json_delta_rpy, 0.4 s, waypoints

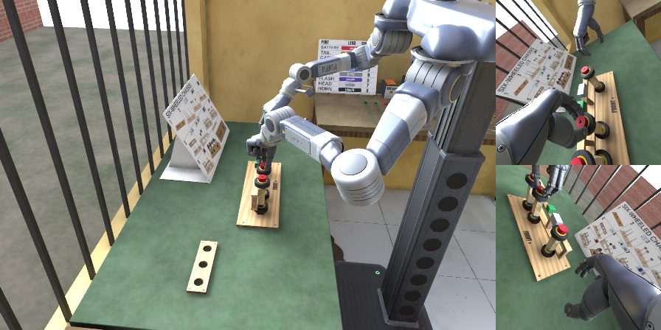R 442 -251 123, 0 0 -100, 82 58 0, 60, tips 15 9 124, 24 84 125, 6 84 126, -10 41 66, -21 39 59. L 463 48 150, 1 -1 -100, -47 88 -1, 19, tips 16 -30 124, 23 -64 125, 7 -64 125, -10 -41 58, -21 -40 52. Base. Camera 423 1048 776, 8 -84 -53, -99 -10 1

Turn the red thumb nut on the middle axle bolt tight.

{"right": {"position": {"x": -0.3, "y": -0.2, "z": 0.1}, "thumb": {"thumb_x": 0.2, "thumb_y": 0.1, "thumb_z": 0.0}, "index": {"index_x": 0.0, "index_y": -0.1, "index_z": -0.1}, "middle": {"middle_x": 0.0, "middle_y": -0.1, "middle_z": 0.0}, "ring": {"ring_x": 0.0, "ring_y": 0.0, "ring_z": 0.2}, "little": {"little_x": -0.4, "little_y": 0.0, "little_z": -0.7}}, "left": {"position": {"x": 1.8, "y": -0.5, "z": -0.5}, "rotation": {"roll": -0.6, "pitch": 0.2, "yaw": -39.9}, "grip": 0.05, "thumb": {"thumb_x": -1.0, "thumb_y": -12.0, "thumb_z": -3.0}, "index": {"index_x": -0.9, "index_y": 6.9, "index_z": -1.6}, "middle": {"middle_x": -0.2, "middle_y": 5.9, "middle_z": -1.9}, "ring": {"ring_x": -0.1, "ring_y": -0.3, "ring_z": -0.6}, "little": {"little_x": 0.3, "little_y": -0.2, "little_z": -0.2}}, "base": {"forward": -0.1, "left": 0.1, "turn_left": 0.0}}
